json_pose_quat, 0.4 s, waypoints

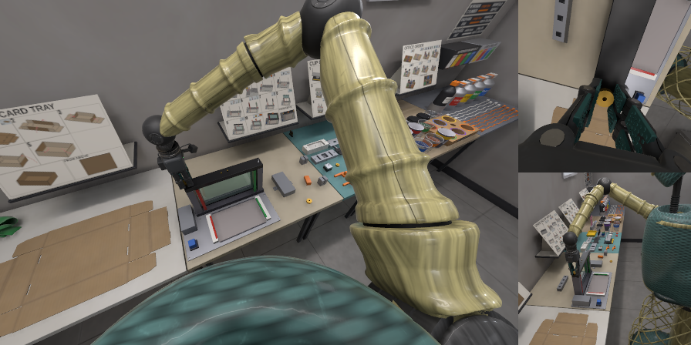R 599 188 239, 0 1 -100, -98 -22 0, 22. Base. Head -11 48. Camera 127 -15 761, 65 -13 -75, -19 -98 0
{"arm": {"position": [0.599, 0.188, 0.239], "rotation": [0.003, -0.782, 0.624, 0.002], "gripper": 0.022}, "base": [0.000, 0.000, 0.000], "head": [-0.191, 0.841]}

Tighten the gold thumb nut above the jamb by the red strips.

{"arm": {"rotation": [0.004, -0.810, 0.586, 0.002], "gripper": 0.013}}
